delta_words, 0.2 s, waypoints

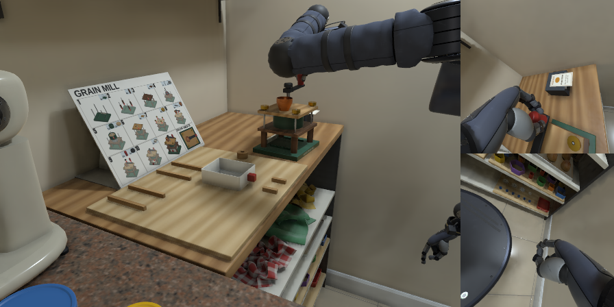R 780 821 1004, 24 93 -28, -60 37 71, 0, tips 32 78 95, 29 110 121, 5 40 64, -10 37 59, -22 37 54. L 256 162 1203, -3 100 0, 19 0 -98, 12, tips 14 -33 124, 23 -58 124, 7 -62 125, -10 -43 56, -22 -42 51. Camera 1308, 0 35 94, 100 1 0

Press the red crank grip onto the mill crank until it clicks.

R right 0t501500500i500500500m500500500r500500500l500500500 L down 5 away 1 ccw 1 close 12t499484495i499504499m499512494r500501500l500500500
